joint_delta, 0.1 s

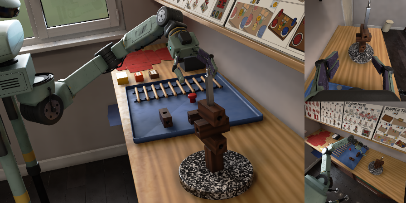R joints -42 100 64 96 51 67 -151, 714 -244 232, 3 -81 -59, -100 -4 0, 90. Torso joints 587. Base. Camera 384 -1121 564, 19 90 -39, 96 -26 -13

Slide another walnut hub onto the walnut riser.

R458469510486494550568512 B500500500
